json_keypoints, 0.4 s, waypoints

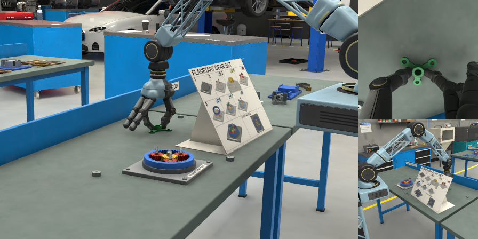R 813 -17 885, 0 0 -100, 40 92 0, 24, tips 0 -25 175, 30 119 162, 0 22 177, -30 114 166. Camera -345 1546 1351, 55 -81 -22, -82 -57 3
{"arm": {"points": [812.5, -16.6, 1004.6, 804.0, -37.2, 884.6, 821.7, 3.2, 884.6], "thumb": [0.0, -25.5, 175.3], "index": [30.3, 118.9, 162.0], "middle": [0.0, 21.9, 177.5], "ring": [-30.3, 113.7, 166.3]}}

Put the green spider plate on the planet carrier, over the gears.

{"arm": {"points": [812.2, -17.0, 1006.6, 806.8, -30.5, 886.6, 818.9, -3.5, 886.6], "thumb": [0.0, -15.4, 172.0], "index": [30.3, 105.8, 170.8], "middle": [0.0, 5.9, 171.5], "ring": [-30.3, 108.7, 170.0]}}
